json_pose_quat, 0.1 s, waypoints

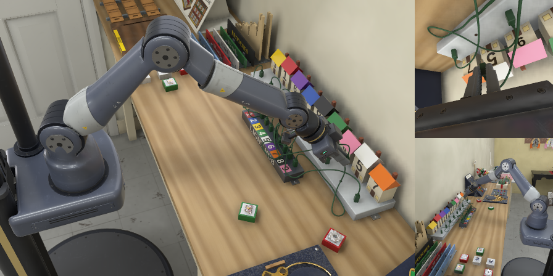R 725 -250 971, 64 -24 -73, 35 94 0, 11. Base. Camera 117 -913 1848, 24 68 -70, 94 -33 0
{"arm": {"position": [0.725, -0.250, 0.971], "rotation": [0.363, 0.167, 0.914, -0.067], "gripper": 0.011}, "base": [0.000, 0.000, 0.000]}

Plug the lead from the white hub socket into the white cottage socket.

{"arm": {"position": [0.728, -0.241, 0.951], "rotation": [0.359, 0.166, 0.916, -0.067], "gripper": 0.000}}
